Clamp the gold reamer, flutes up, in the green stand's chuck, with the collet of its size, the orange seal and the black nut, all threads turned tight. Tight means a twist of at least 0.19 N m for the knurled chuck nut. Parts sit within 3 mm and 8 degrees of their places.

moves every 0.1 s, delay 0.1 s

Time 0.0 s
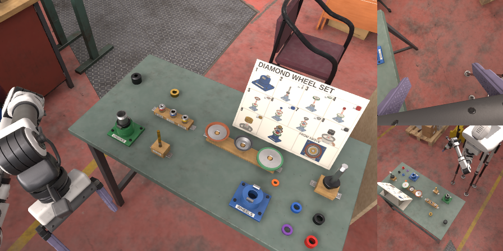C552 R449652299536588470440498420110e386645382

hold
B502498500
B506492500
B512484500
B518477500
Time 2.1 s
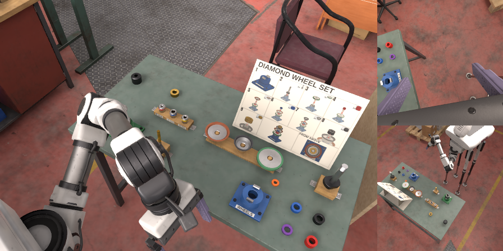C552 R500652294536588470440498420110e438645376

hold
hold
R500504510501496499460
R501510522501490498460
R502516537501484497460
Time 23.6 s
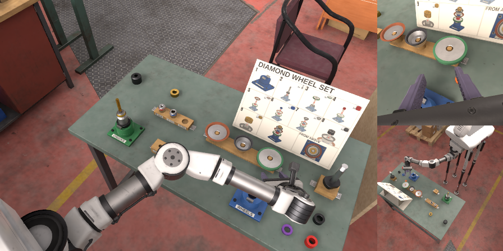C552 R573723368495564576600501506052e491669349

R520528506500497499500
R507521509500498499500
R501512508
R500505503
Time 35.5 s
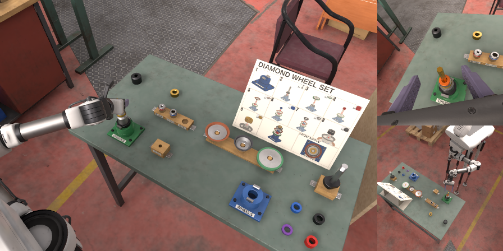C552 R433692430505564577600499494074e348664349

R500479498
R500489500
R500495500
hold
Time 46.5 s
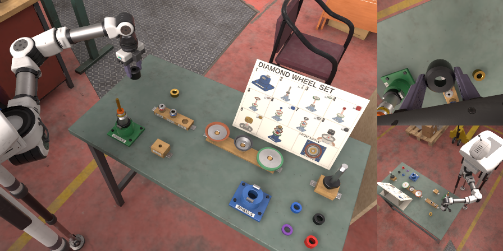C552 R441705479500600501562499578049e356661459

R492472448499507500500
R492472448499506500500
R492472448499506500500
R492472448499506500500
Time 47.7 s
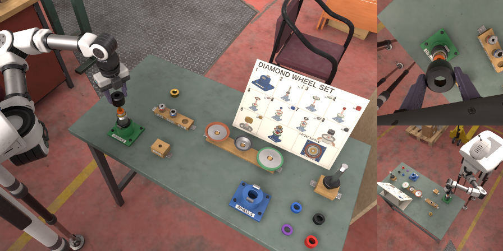C552 R433695433500600500581501559049e348650453

hold
hold
hold
R498500501501500499500
R497501502
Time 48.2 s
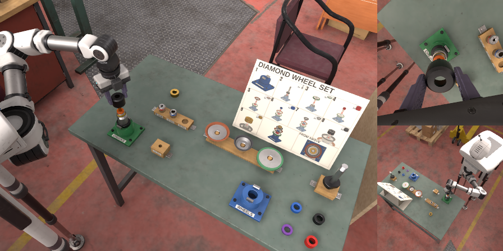C552 R433695433500600500581500559049e348651453

R497503502501500499500
R499507501
R500515500
R500522500
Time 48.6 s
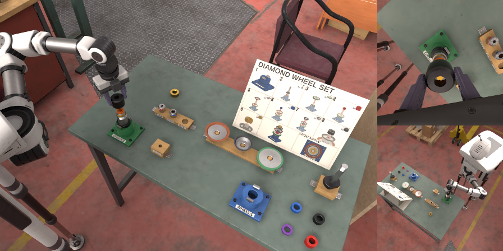C552 R433698433501600501581499559049e346652453

R499527500
R499527501
R499521500e499513503
R500513500
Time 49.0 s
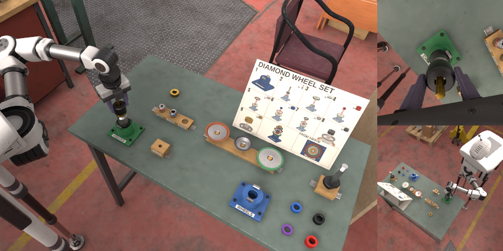C552 R432709433501600501581499559049e345657454

R500508500
R500506500
R500505500
R500505500
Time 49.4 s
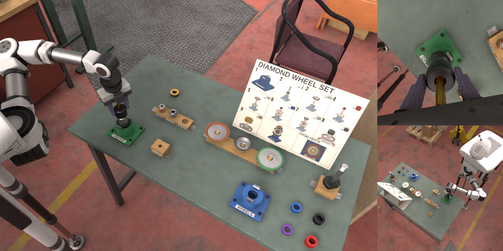C552 R432712433501600501581499559049e345660455

hold
hold
hold
R500502500501523500500
R500502500501547501500
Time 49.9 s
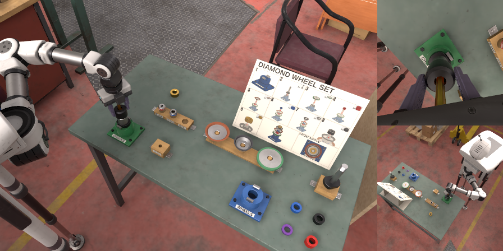C552 R432713433501600501581499559049e345660455

R500502500500558501500
R499502500500559501500e503524505
R499502500500559501500e502512502
R499502500500559502500e500499500
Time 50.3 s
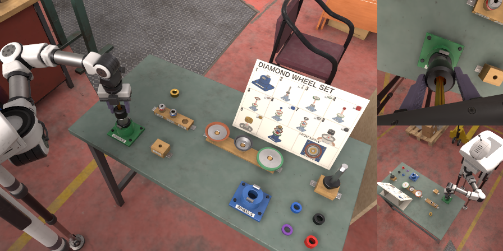C552 R433713433502600501600498491049e346667457

R499502500501559502500
R499502500501560502500e500498500
R499502500501560502500e500498500
R499502500501559503500
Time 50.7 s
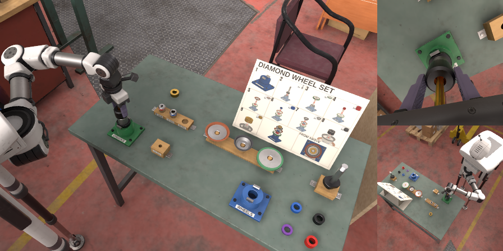C552 R433713433503600501560499420049e346668457

R499502501501559503500e503496500
R499502501501560502500e499497500
R499502501502560501500
R499502501502559501500e499499500
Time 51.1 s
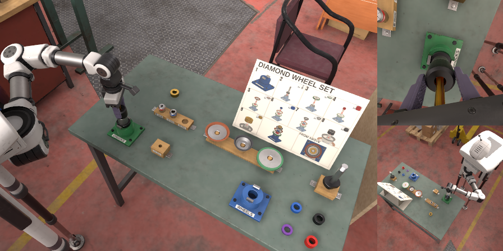C552 R433713433502600500481500402049e346667457

R499502501501559501500e501497499
R499502501501559501500
R499502501501559501500e500497499
R499502501501559501500
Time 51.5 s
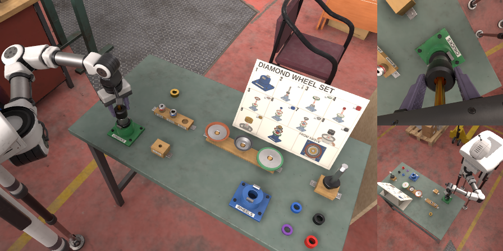C552 R433713433501600500414501448049e347669457

R499502501501559501500e500501500
R500502501501560501500e499495499
R500502501501560502500
R500502501501559502500e502504502
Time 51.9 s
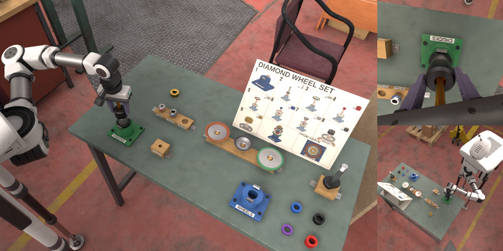C552 R433713433502600500404502529049e346667457

R500502501501559502500e501497500
R500502501501556502500
R500502501501538502500
R500502501501517501511
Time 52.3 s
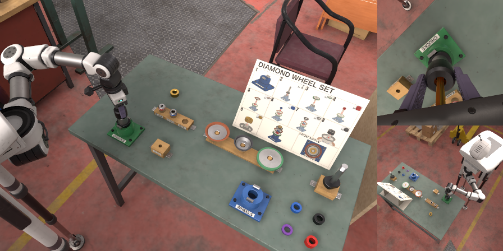C552 R432713433502600500456501590049e346668457

R500502501501505501500
hold
R500502501501501500500
hold
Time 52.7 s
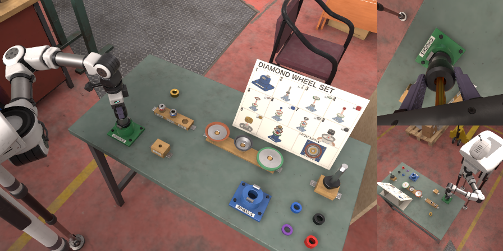C552 R432713433501600500470500596049e347669457

hold
hold
hold
hold
